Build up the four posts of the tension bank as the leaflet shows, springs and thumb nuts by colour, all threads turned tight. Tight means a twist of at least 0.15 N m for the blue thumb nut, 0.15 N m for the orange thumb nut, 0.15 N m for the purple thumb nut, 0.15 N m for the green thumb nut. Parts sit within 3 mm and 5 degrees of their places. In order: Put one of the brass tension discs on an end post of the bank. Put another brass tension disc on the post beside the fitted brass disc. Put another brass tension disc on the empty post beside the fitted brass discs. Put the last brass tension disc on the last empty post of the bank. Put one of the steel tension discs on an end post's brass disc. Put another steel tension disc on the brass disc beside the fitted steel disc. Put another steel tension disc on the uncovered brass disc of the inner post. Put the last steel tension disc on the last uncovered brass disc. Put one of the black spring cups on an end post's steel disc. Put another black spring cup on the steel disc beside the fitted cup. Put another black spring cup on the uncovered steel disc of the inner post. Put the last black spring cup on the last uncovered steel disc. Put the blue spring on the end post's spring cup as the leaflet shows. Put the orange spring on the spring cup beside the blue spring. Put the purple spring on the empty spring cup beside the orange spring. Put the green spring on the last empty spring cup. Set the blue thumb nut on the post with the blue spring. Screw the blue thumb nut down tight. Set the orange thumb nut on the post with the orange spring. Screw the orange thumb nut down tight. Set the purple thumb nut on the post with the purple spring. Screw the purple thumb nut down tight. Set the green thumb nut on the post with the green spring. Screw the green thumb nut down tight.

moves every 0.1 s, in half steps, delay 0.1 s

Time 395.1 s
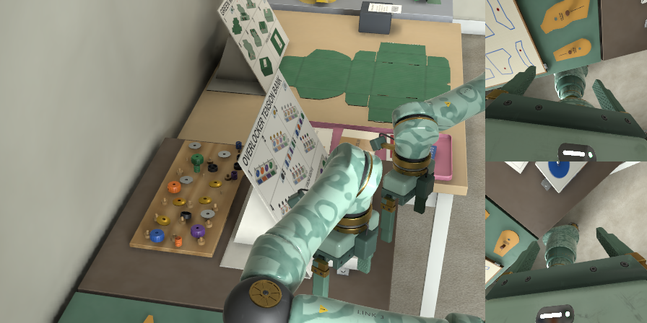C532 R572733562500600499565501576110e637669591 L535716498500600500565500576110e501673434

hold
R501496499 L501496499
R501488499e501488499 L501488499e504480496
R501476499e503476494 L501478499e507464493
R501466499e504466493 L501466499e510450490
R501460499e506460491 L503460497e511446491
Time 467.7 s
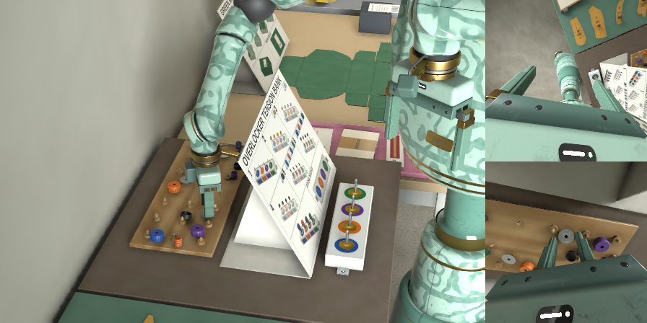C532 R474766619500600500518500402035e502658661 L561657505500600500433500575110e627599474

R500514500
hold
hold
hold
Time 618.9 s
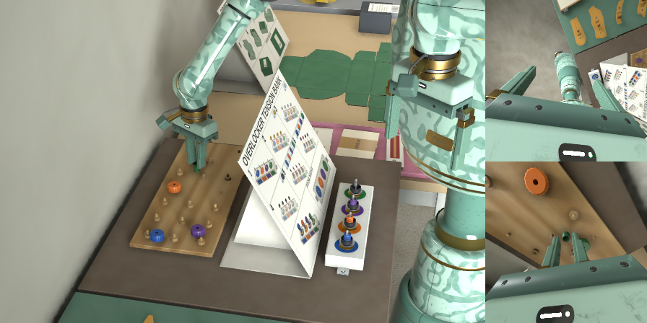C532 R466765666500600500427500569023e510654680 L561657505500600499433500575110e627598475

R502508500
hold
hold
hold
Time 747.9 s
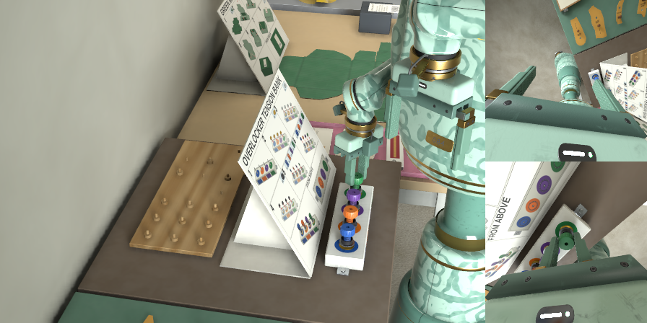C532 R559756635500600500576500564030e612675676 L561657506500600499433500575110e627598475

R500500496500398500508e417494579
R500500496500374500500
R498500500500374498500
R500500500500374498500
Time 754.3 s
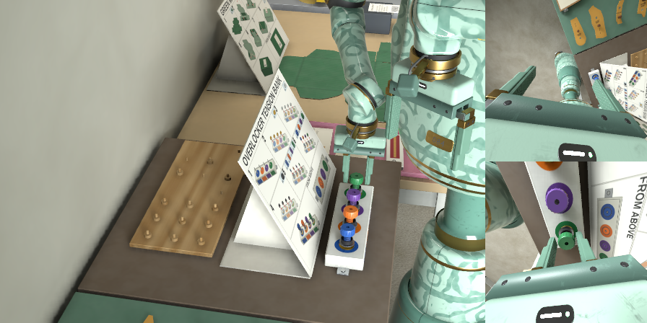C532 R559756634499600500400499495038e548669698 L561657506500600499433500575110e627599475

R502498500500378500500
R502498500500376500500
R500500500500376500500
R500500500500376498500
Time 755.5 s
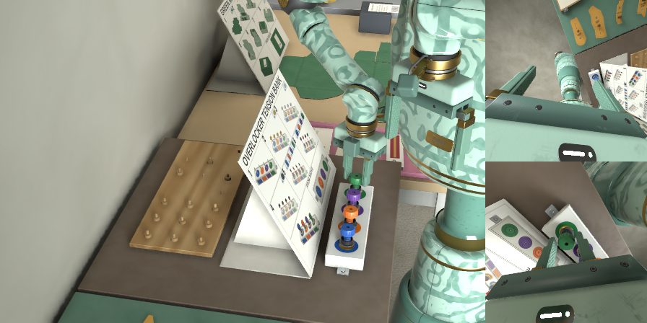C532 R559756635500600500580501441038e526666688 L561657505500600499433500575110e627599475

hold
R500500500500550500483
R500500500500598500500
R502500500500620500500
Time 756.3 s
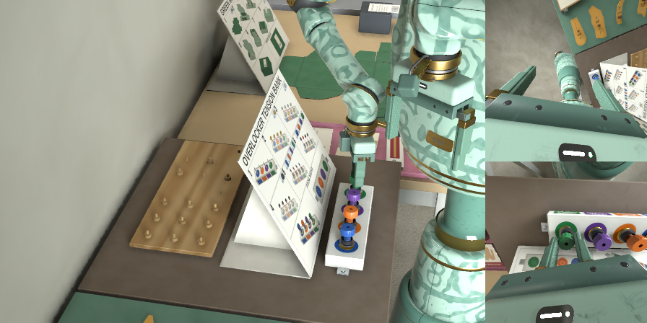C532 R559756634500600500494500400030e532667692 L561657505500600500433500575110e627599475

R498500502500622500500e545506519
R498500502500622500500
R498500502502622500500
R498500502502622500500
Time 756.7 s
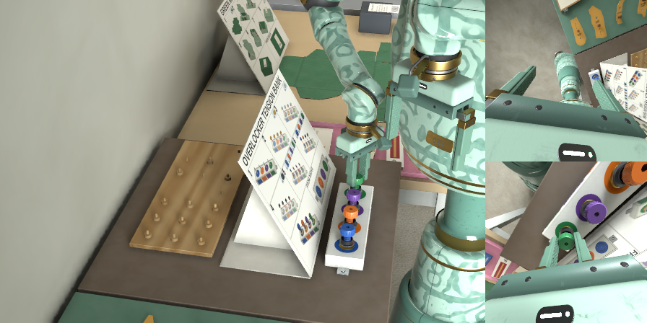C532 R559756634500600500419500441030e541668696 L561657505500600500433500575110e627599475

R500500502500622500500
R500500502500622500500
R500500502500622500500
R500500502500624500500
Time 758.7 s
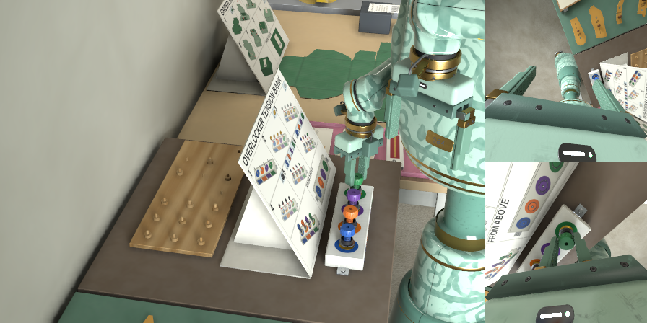C532 R558756635499600500578500563030e611675678 L561657506500600499433500575110e627599475

hold
hold
R500500500500500500500
hold
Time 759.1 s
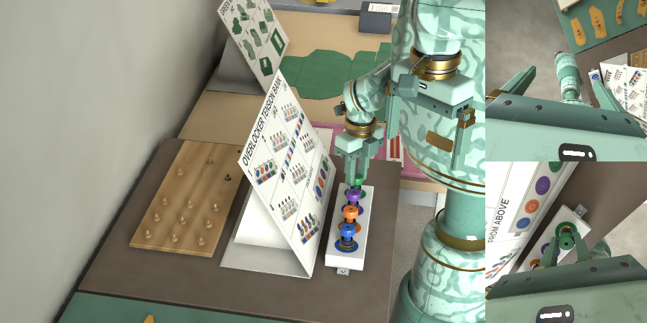C532 R559756635500600500578500563030e611675677 L561657505500600499433500575110e627599475

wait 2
R500500500500492500510
R500500498500454500508
R500500496500414500500
R498500498500394500500e405492576
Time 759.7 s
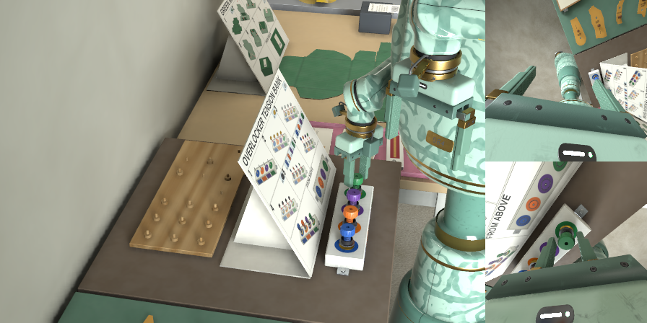C532 R559756635499600500569500572040e609675680 L561657505500600500433500575110e627599475

R500500500500390498500
R500500502500390498500
R502500500500392498500
R502498498500392498500
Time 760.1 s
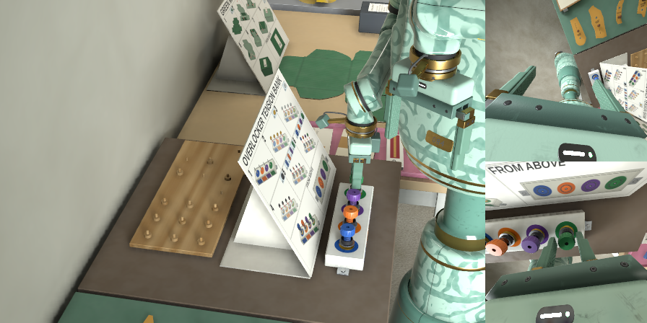C532 R558756634499600501498499600038e588674694 L561657506500600499433500575110e627599475

R502498500500398498500
R500500502498436500500
R500500502498476500500
hold
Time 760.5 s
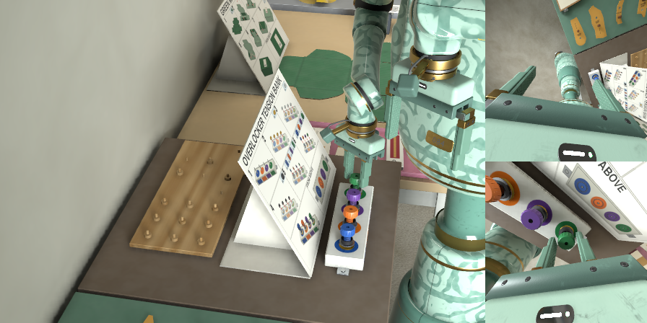C532 R558756634499600500435500576038e570671699 L561657506500600499433500575110e627599475

hold
R500500498500524500483e514504497
R498500500500544500500
R500500500500554500500
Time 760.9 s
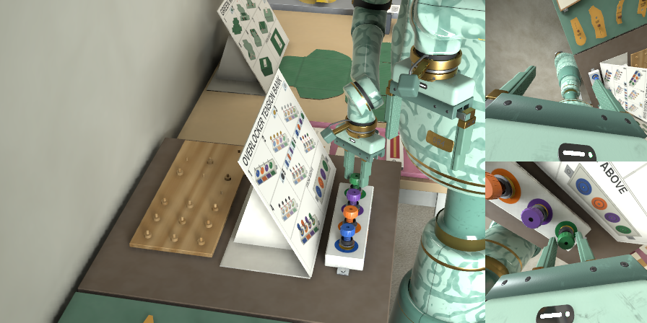C532 R558756634500600500440500580030e571671699 L561657505500600499433500575110e627599475

R500500500500556500500
R500500500500556500500
R500500500500554500500
R500500500500554500500
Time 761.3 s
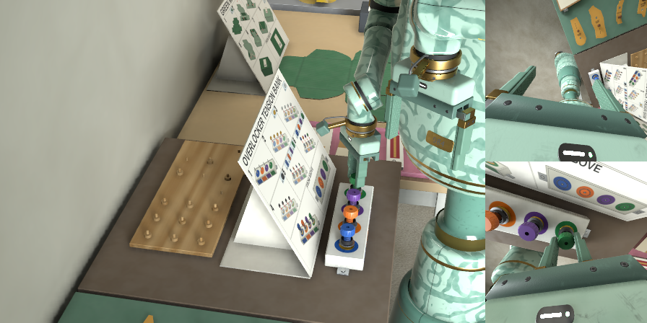C532 R558756634500600500479500598030e584673696 L561657506500600499433500575110e627599475

R500500500500554500500
R500500500500492500500
hold
hold
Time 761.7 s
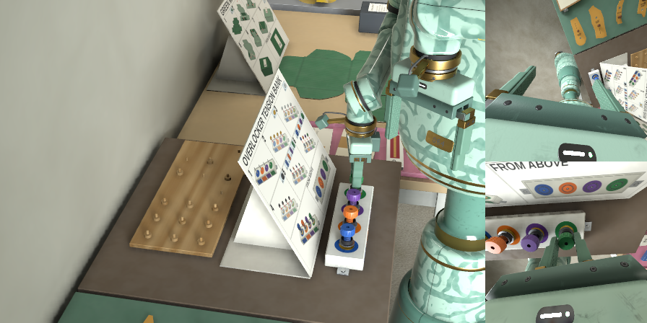C532 R558756635500600500492500600030e587673695 L562657505500600500433500575110e627599475

hold
hold
R502500500500522500500
R502500500500540500500
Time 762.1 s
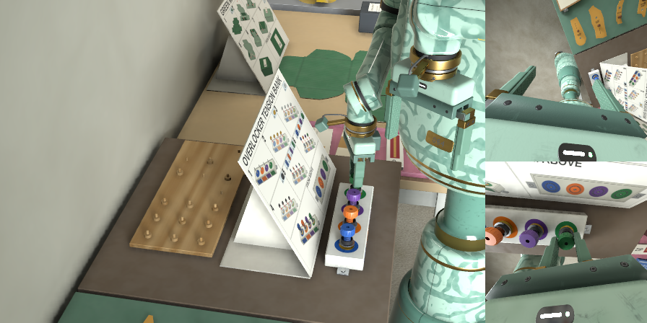C532 R558756634500600500490500600030e587673695 L561657505500600500433500575110e627599475

R500500500500534500500
hold
hold
hold
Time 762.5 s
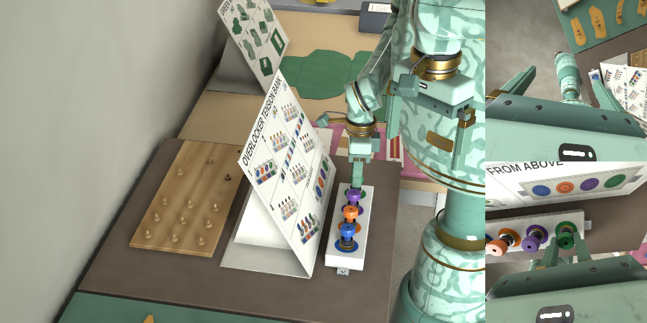C532 R559756635500600500510500600029e592674692 L562657505500600500433500575110e627599475

hold
R500500500500516500500
R500500500500528500500e521502489
R500500500500524500500
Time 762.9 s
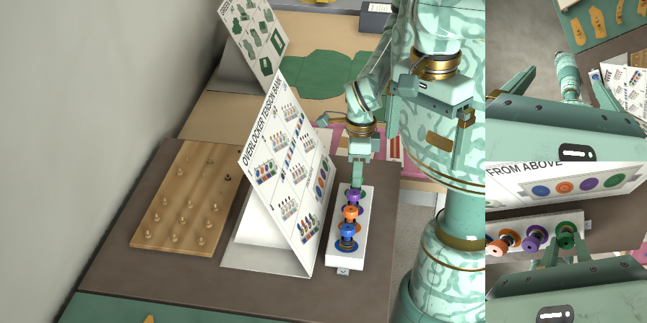C532 R559756635500600500513500599029e593674692 L561657506500600499433500575110e627599475

hold
hold
R500500500500502500516
hold
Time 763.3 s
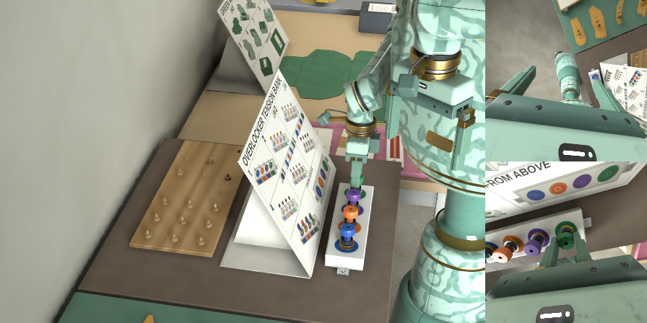C532 R558756635500600500523500597029e595674691 L561657506500600499433500575110e627599475

hold
hold
hold
Re469496518
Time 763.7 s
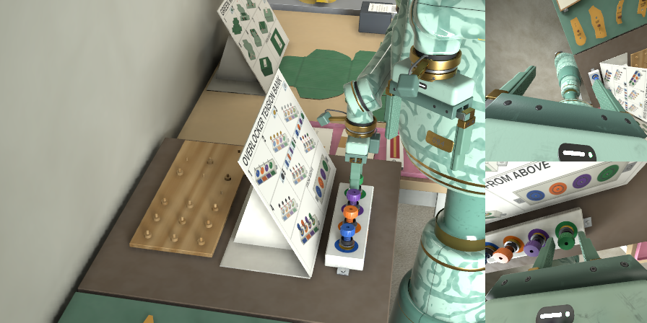C532 R558756635500600500524500597045e595674691 L561657505500600499433500575110e627599475

Re434492534
Re416490537
Re414490531
Re414490525
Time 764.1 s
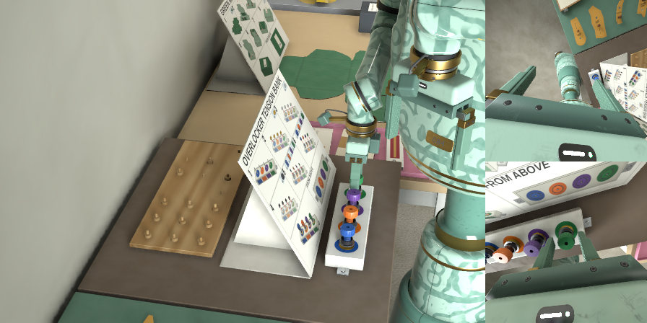C532 R558756635500600500524500597045e585673696 L561657506500600499433500575110e627599475

Re413490519
R502496500e419488513
R500480500e447486511
R500460494e479486511
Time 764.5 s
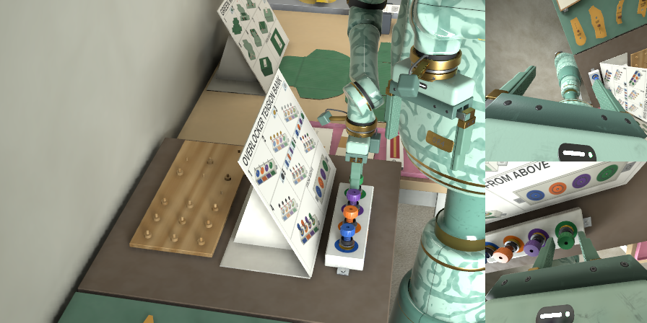C532 R559756634500600500524500597045e567671699 L561657505500600499433500575110e627599475

R502446470e502508494
R502438440500498500500
R501442410500496500500
R501450390500494500500
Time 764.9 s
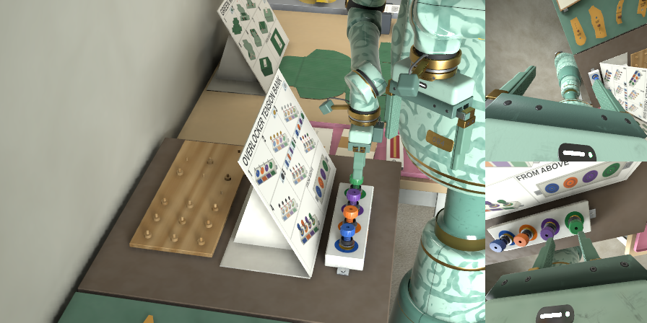C532 R559744626500600500523500597045e566673698 L561657506500600499433500575110e627598475

R501458380500494500500
R503464378
R503470386500496500500e553572355
R502472398500496500500e532550370
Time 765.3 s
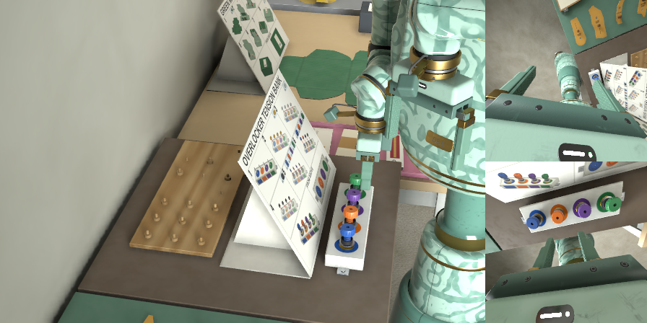C532 R559736601500600500520500598045e578693674 L561657506500600499433500575110e627598475

R501478424e510530406
R499486452500498502500e496516442
R499494478e494508474
Re496502492
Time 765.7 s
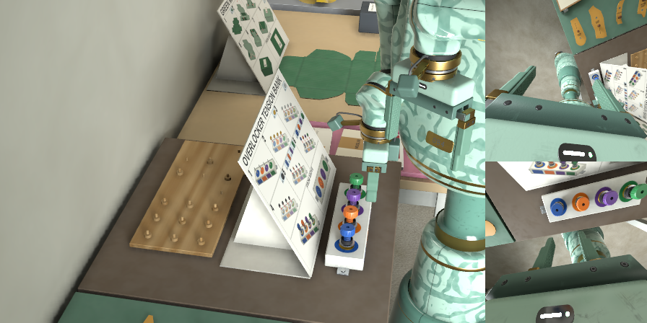C532 R559732587500600500518500598045e582700653 L561657505500600499433500575110e627599475

hold
hold
hold
hold
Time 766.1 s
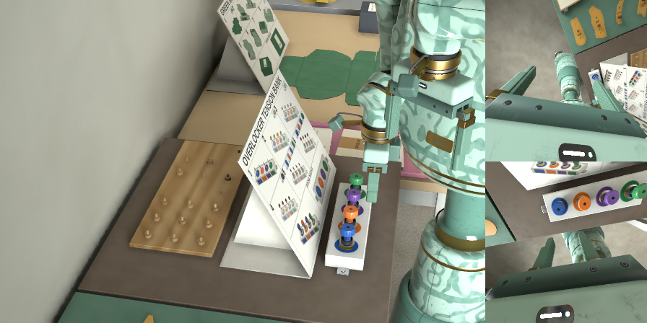C532 R560732587500600500518500598045e581701652 L561657505500600499433500575110e627599475

hold
hold
hold
hold
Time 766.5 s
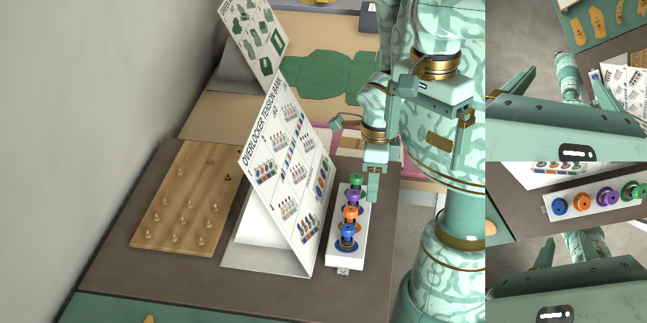C532 R560732587500600500518500598045e581701652 L561657505500600500433500575110e627599475

hold
hold
hold
hold
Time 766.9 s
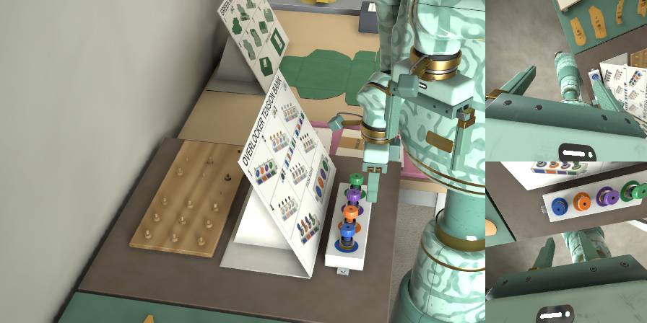C532 R560732587500600500518500598045e581701652 L561657505500600500433500575110e627599475

done
